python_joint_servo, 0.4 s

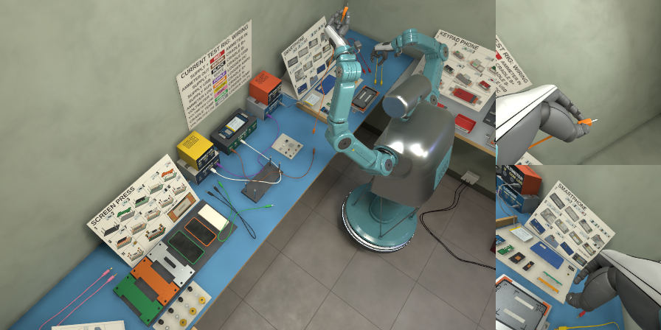R joints 149 72 -79 123 -84 100 -125, 469 -310 223, 0 4 -100, 100 -7 0, 11, tips 15 29 124, 16 65 126, 7 44 75. L joints 157 32 -51 57 -86 56 -72, 518 173 739, 16 -92 35, -99 -17 0, 0, tips 16 -36 124, 16 -57 125, 7 -45 62. Torso joints 90. Base. Camera 79 1232 1474, 34 -41 -85, -77 -64 -1
right.servo_j([2.597, 1.264, -1.385, 2.143, -1.464, 1.746, -2.176])
right.gripper.move(0.011)
right.move_thumb(0.015, 0.029, 0.124)
right.move_index(0.016, 0.065, 0.126)
right.move_middle(0.007, 0.044, 0.075)
left.servo_j([2.749, 0.560, -0.897, 0.999, -1.501, 0.976, -1.250])
left.gripper.move(0.000)
left.move_thumb(0.016, -0.036, 0.124)
left.move_index(0.016, -0.057, 0.125)
left.move_middle(0.007, -0.045, 0.062)
torso.move(0.090)
base.move(0.000, 0.000, 0.000)

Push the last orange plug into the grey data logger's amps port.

right.move_index(0.015, 0.065, 0.126)
left.move_thumb(0.016, -0.043, 0.122)
left.move_index(0.017, -0.049, 0.123)
